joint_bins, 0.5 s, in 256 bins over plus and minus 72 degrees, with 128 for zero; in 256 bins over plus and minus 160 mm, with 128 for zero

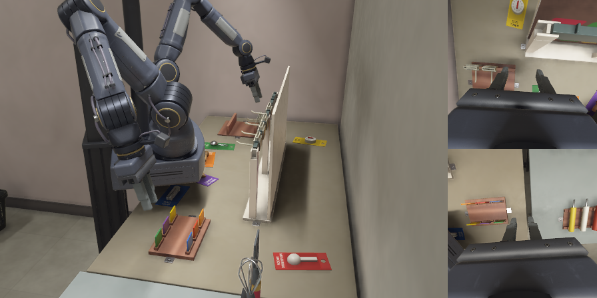R joints 16 -40 -78 121 -30 46 -61, -27 -503 223, 24 -11 -97, -40 -91 0, 24. L joints 20 24 0 106 -9 30 -40, 482 326 205, 30 -14 -94, -42 -91 0, 59. Torso joints 567. Base. Camera -27 -1351 717, 19 90 -40, 98 -21 0

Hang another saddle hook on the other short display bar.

128 128 128 128 128 128 128 55 153 151 135 100 135 132 102 138 128 128 128 128
